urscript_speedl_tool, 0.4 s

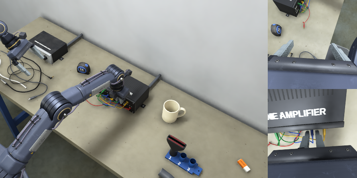R -33 1158 916, 9 99 12, 81 0 -58, 16. L -439 996 992, 58 79 -20, -32 0 -95, 110. Camera 1233, 3 76 65, 100 -3 0

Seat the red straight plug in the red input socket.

speedl(in_tool([-0.031, -0.001, -0.056, 0.00, 0.00, 0.00]), a=5) # right
rq_move(217) # right
speedl(in_tool([-0.001, -0.002, 0.000, 0.00, 0.00, 0.00]), a=5) # left
rq_move(0) # left
